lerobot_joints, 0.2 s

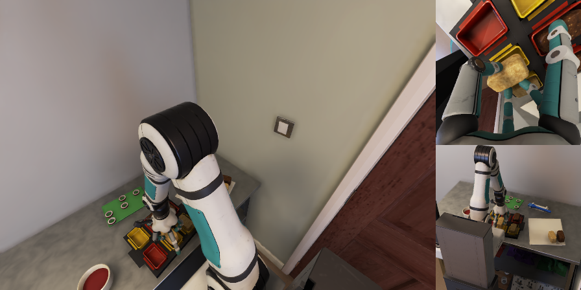R joints -3 17 138 -1 25 87, 408 17 97, 0 -1 -100, 12 -99 1, 44, tips 0 -30 146, 97 -32 142, 17 24 146, -18 24 146, -95 -31 143. Torso joints 727. Base. Camera 2 126 866, 55 -56 -62, -71 -70 0
{"j1.pos": -3.1, "j2.pos": 17.2, "j3.pos": 138.0, "j4.pos": -1.1, "j5.pos": 24.6, "j6.pos": 87.0, "grip.pos": 28, "thumb_x.pos": 0.0, "thumb_y.pos": -29.8, "thumb_z.pos": 146.2, "index_x.pos": 96.7, "index_y.pos": -31.5, "index_z.pos": 141.7, "middle_x.pos": 17.5, "middle_y.pos": 23.8, "middle_z.pos": 146.5, "ring_x.pos": -17.8, "ring_y.pos": 24.2, "ring_z.pos": 146.4, "little_x.pos": -94.5, "little_y.pos": -30.7, "little_z.pos": 142.8, "t1.pos": 727.1, "forward.pos": 0.0, "left.pos": 0.0, "turn_left.pos": 0.0}

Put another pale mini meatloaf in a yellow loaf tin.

{"j1.pos": -2.7, "j2.pos": 18.6, "j3.pos": 137.5, "j4.pos": -0.3, "j5.pos": 24.1, "j6.pos": 86.0, "grip.pos": 18, "thumb_x.pos": 0.0, "thumb_y.pos": -25.0, "thumb_z.pos": 144.9, "index_x.pos": 96.4, "index_y.pos": -31.4, "index_z.pos": 141.9, "middle_x.pos": 14.5, "middle_y.pos": 19.8, "middle_z.pos": 144.5, "ring_x.pos": -14.8, "ring_y.pos": 21.2, "ring_z.pos": 144.4, "little_x.pos": -94.2, "little_y.pos": -30.5, "little_z.pos": 143.0, "t1.pos": 727.1, "forward.pos": 0.0, "left.pos": 0.1, "turn_left.pos": 0.0}
